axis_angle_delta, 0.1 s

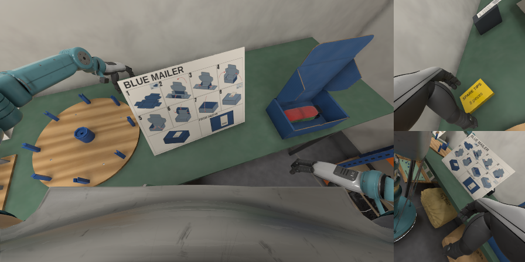R 192 -357 875, -4 5 -100, 73 68 0, 71, tips 15 3 124, 21 89 125, 4 89 125. L 634 338 857, 1 1 -100, -89 46 0, 82, tips 15 1 125, 21 -96 126, 4 -94 126. Base. Head 0 63. Camera 122 0 1367, 45 0 -89, 0 -100 0

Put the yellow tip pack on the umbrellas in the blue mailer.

right position: 0.0 0.0 0.0; gripper: 7.1; thumb: 0.0 -0.1 0.0; index: 0.0 0.0 0.0; middle: 0.0 0.0 0.0
left position: 0.1 -0.5 -0.4; rotation: 0.77 -0.05 -0.64 0.7; gripper: 8.3; thumb: 0.0 0.1 0.0; index: 0.0 0.0 0.0; middle: 0.0 -0.1 0.0
base: 0.0 0.0 0.0
head: 0.0 -0.1
